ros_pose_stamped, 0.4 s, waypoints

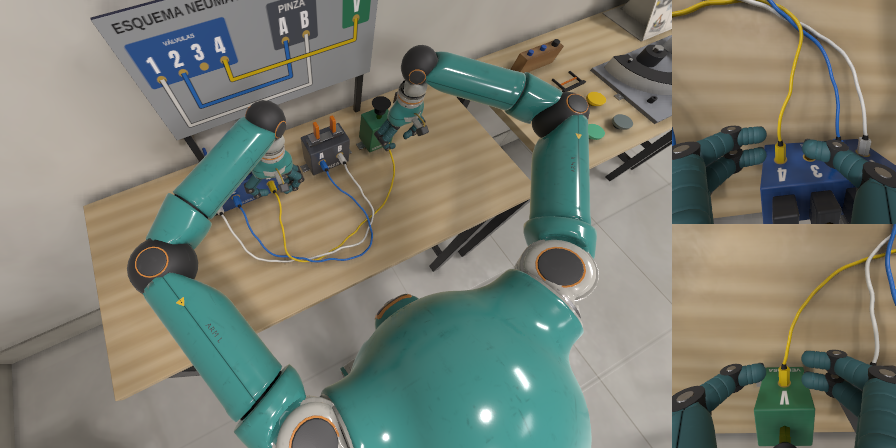R 536 -266 106, 1 0 -100, 3 100 0, 33, tips 0 -26 129, 12 25 130, -12 25 130. L 558 88 107, 1 11 -99, 12 99 11, 34, tips 0 26 129, 12 -25 131, -12 -25 131. Base. Camera 142 151 768, 36 -21 -91, -50 -87 0
right_pose: {position: {x: 0.5361, y: -0.2657, z: 0.1065}, orientation: {x: 0.016, y: 1.000, z: -0.001, w: 0.007}}
right_gripper: {position: 0.0334}
right_thumb: {thumb_x: 0.0000, thumb_y: -0.0260, thumb_z: 0.1293}
right_index: {index_x: 0.0115, index_y: 0.0246, index_z: 0.1303}
right_middle: {middle_x: -0.0115, middle_y: 0.0245, middle_z: 0.1304}
left_pose: {position: {x: 0.5582, y: 0.0879, z: 0.1069}, orientation: {x: 0.061, y: 0.997, z: 0.054, w: 0.004}}
left_gripper: {position: 0.0340}
left_thumb: {thumb_x: 0.0000, thumb_y: 0.0264, thumb_z: 0.1293}
left_index: {index_x: 0.0115, index_y: -0.0246, index_z: 0.1307}
left_middle: {middle_x: -0.0115, middle_y: -0.0247, middle_z: 0.1308}
base: {forward: 0.0000, left: 0.0000, turn_left: 0.000}

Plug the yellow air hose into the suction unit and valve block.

right_pose: {position: {x: 0.4935, y: -0.2633, z: 0.1430}, orientation: {x: 0.018, y: 1.000, z: -0.001, w: 0.006}}
right_gripper: {position: 0.0336}
right_thumb: {thumb_x: 0.0000, thumb_y: -0.0259, thumb_z: 0.1294}
right_index: {index_x: 0.0115, index_y: 0.0245, index_z: 0.1302}
right_middle: {middle_x: -0.0115, middle_y: 0.0244, middle_z: 0.1303}
left_pose: {position: {x: 0.5161, y: 0.0909, z: 0.1428}, orientation: {x: 0.060, y: 0.997, z: 0.055, w: 0.000}}
left_thumb: {thumb_x: 0.0000, thumb_y: 0.0258, thumb_z: 0.1294}
left_index: {index_x: 0.0115, index_y: -0.0243, index_z: 0.1306}
left_middle: {middle_x: -0.0115, middle_y: -0.0248, middle_z: 0.1307}
base: {forward: -0.0003, left: 0.0002, turn_left: 0.000}
